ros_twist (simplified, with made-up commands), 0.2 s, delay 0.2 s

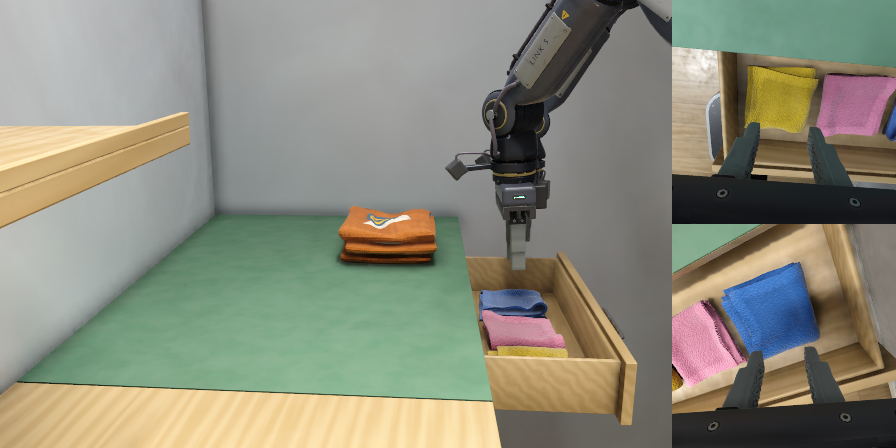R 364 -413 814, 2 9 -100, -31 -95 -9, 37. L 412 -107 866, -6 -1 -100, 1 -100 0, 44. Base. Camera 545 964 1192, 13 -96 -25, -99 -13 -2

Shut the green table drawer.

right_twist: {linear: {x: -0.044, y: 0.013, z: 0.008}, angular: {x: 0.15, y: 0.04, z: -0.49}}
right_gripper: {position: 0.034}
left_twist: {linear: {x: 0.012, y: 0.081, z: 0.027}, angular: {x: 0.00, y: -0.08, z: 0.00}}
left_gripper: {position: 0.044}
cmd_vel: {linear: {x: 0.000, y: 0.000}, angular: {z: 0.00}}
